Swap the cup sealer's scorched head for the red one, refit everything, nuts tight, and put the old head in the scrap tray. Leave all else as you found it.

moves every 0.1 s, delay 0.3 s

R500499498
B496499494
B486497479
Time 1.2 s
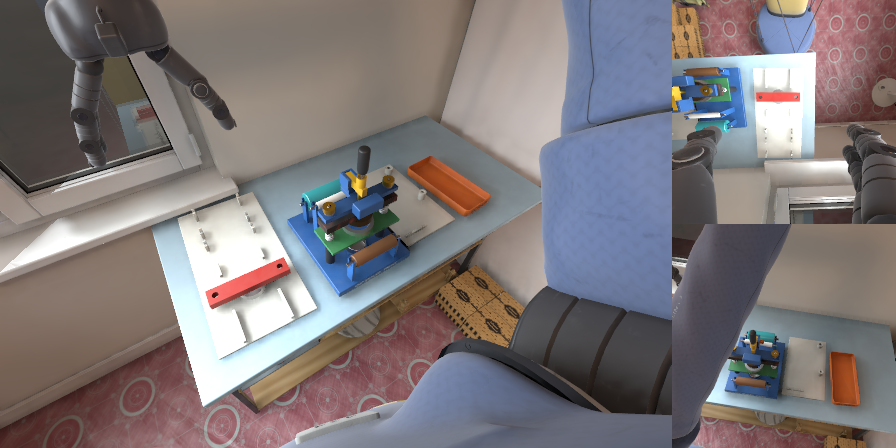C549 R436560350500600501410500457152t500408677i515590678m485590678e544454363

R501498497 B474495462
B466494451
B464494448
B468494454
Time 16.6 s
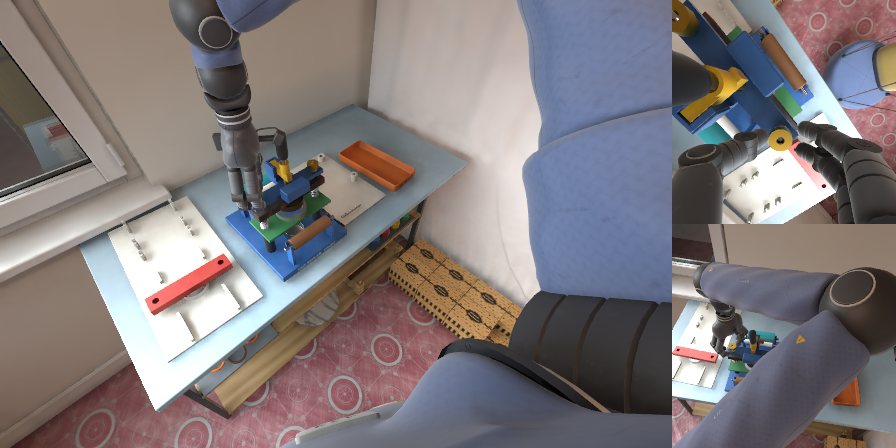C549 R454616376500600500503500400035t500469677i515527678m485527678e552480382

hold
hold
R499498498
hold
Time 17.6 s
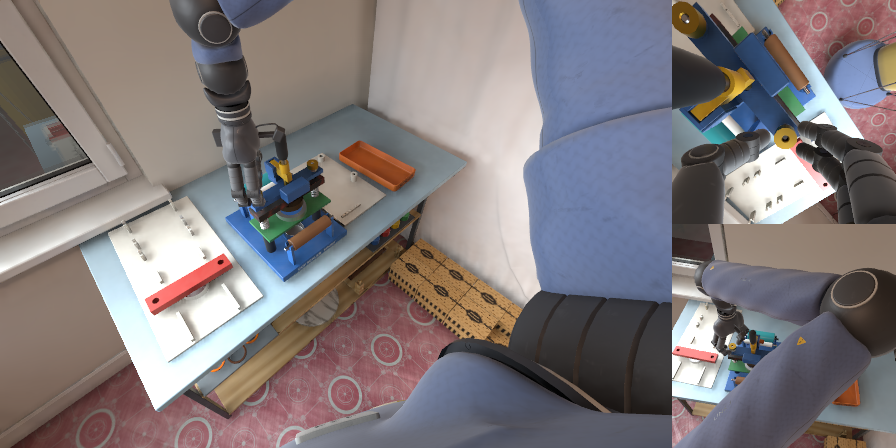C549 R454615378500600500503500400033t500471677i515527678m485527678e552480382

Rt500505500i500495500m500495500
Rt500505500i500495500m500495500
Rt500505500i500495500m500495500
Rt500500499i500500499m500495500
Rt500503499i500498499m500498499
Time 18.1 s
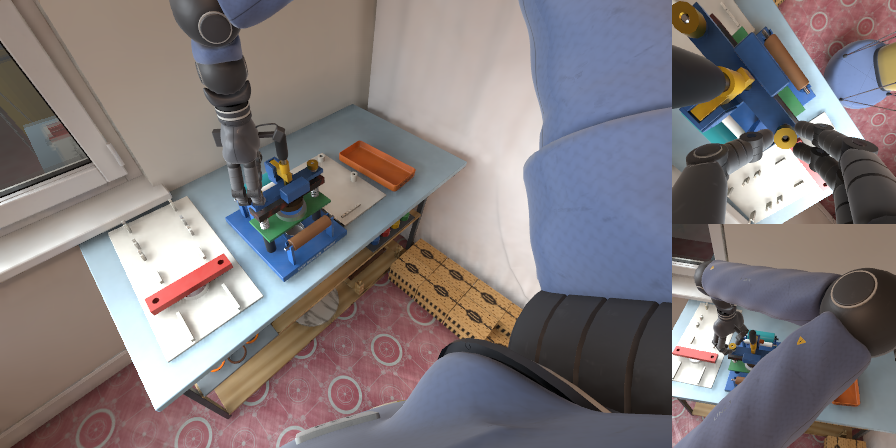C549 R454615378500600500503500400024t500476677i515522678m485522678e552480382

Rt500507497i500495498m500496498
Rt500511497i500493498m500495498
Rt500508497i500494498m500496498
Rm500495498
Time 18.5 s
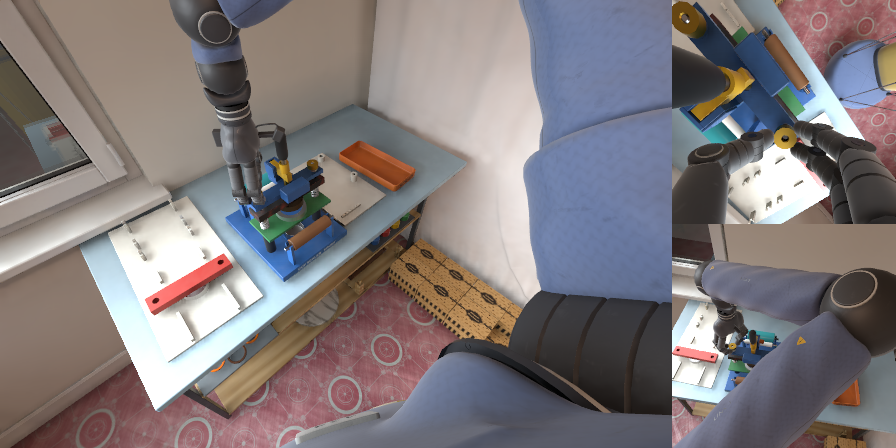C549 R454615378500600500503500400021t500476677i515521678m485519679e552480382

hold
hold
R500493498t500508497i500493498
R500487499
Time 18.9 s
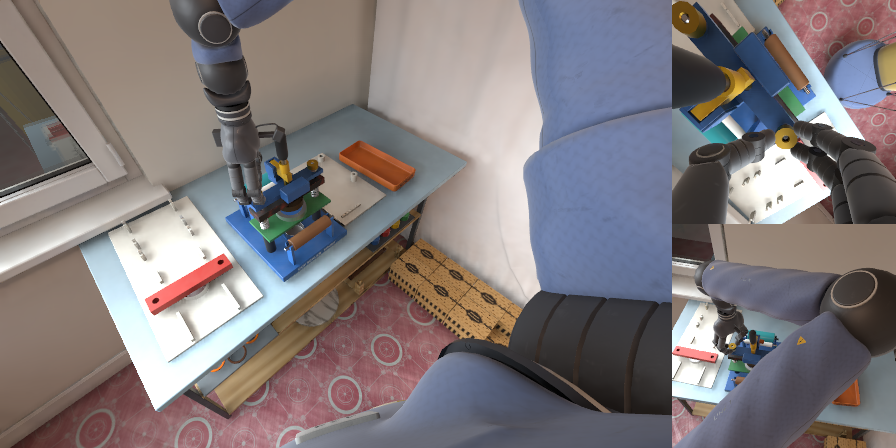C549 R454615378500600500503500400019t500478676i515521678m485520678e552480382

R499481501
R497477506m500494498
R493476521t500509497e500490494
R490477536500499500500t500510497i500492498m500493498e496492495
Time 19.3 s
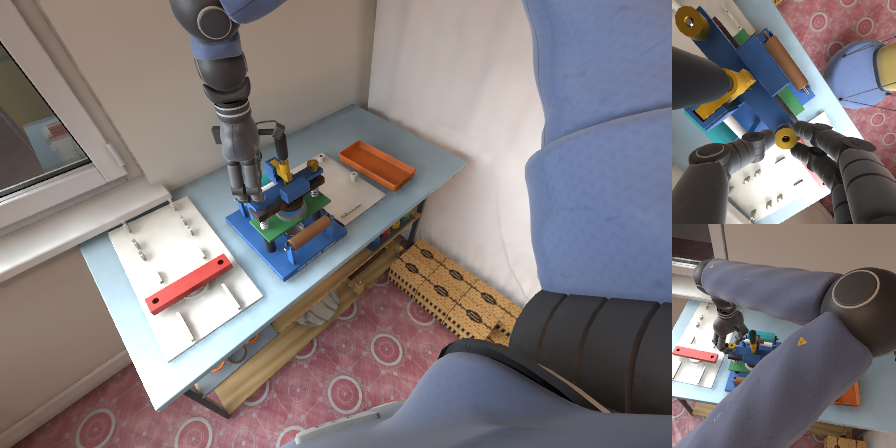C549 R454613377500600500503500400019t500478676i515521678m485520678e553479381

R491482546e494498499
R495490551e493503502
R501499553501499500500i500491497e495509506
R506506551e502524514
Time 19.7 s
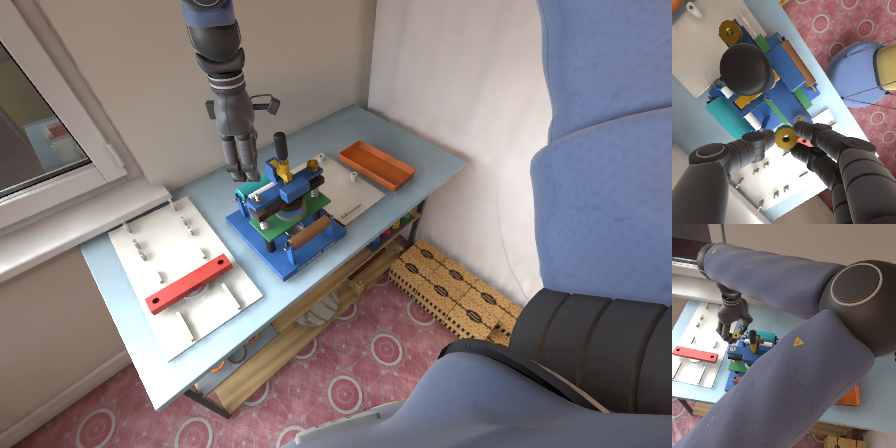C549 R452603387500600500504500400019t500479676i515521678m485519678e553474379

R515513547501499500500e508529517
R522521543e511524513
R526526537e516529514
R529530531e522536516
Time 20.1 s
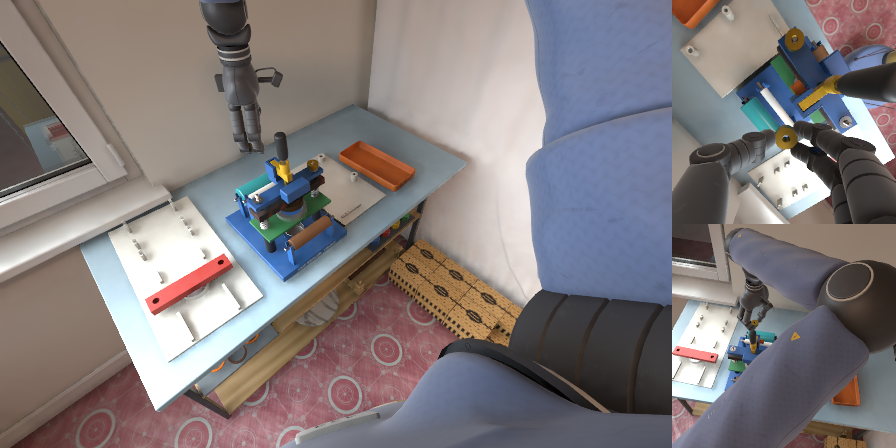C549 R452602407500600499505499400019t500479676i515521678m485520678e552479381

R533533527501499500500
R533534524
R533536520e525537512
R533538516501499500500e528539511
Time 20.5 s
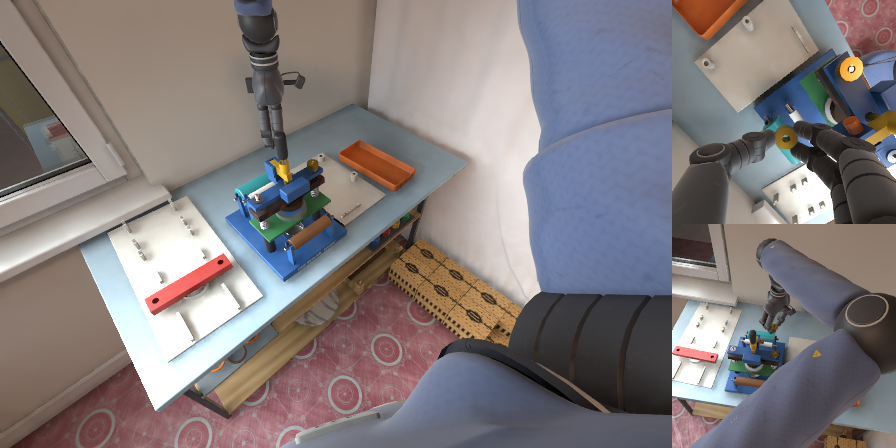C549 R463613426500600499506499400019t500479676i515521678m485520678e559491387

R534540512
R533541508e524536507
R531542504e527540506
R530544500501499500500
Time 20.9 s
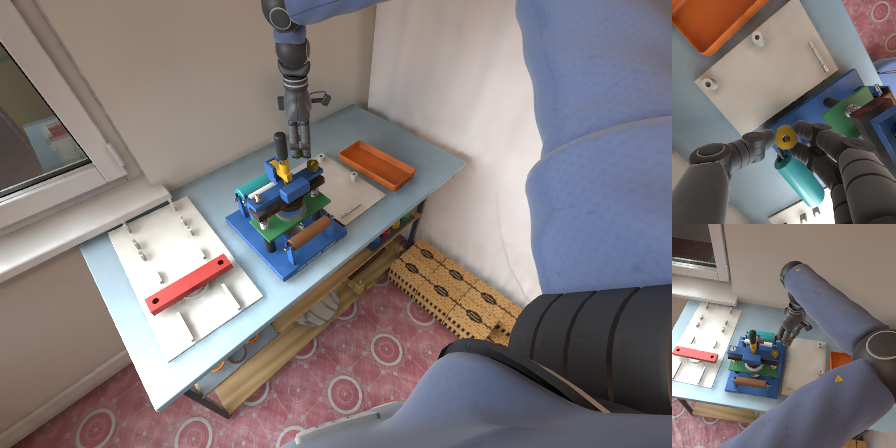C549 R477630436500600499508499400019t500479676i515521678m485519678e570505391

R525544498
R520544496
R512537496
R505527498
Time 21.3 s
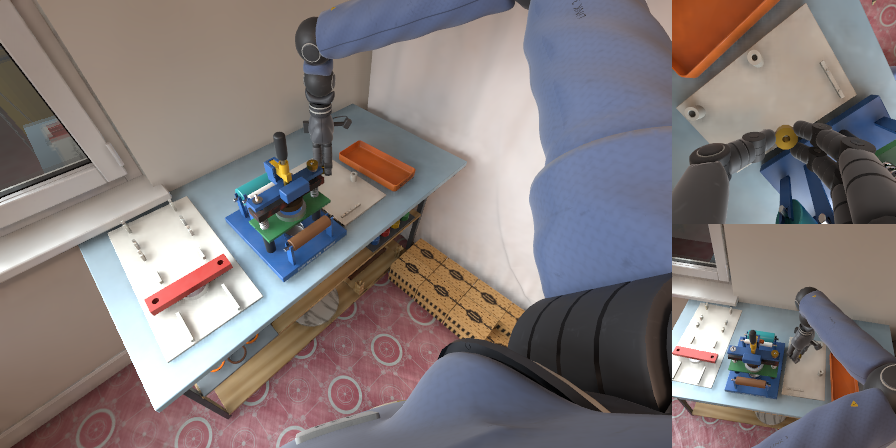C549 R491649438500600499509499400019t500479676i515521678m485519678e580519393

R501516499
R500510498
R500505498
R500503499
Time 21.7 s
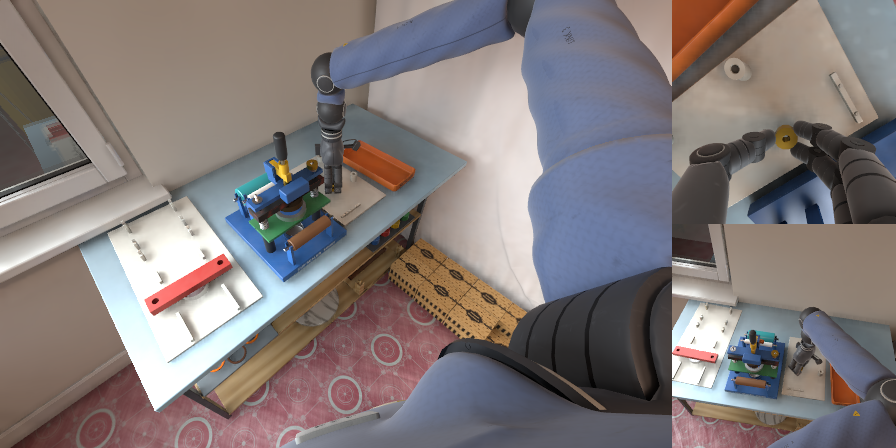C549 R497666438500600500509500400019t500479676i515521678m485519678e583528394

Re501509501
hold
hold
hold
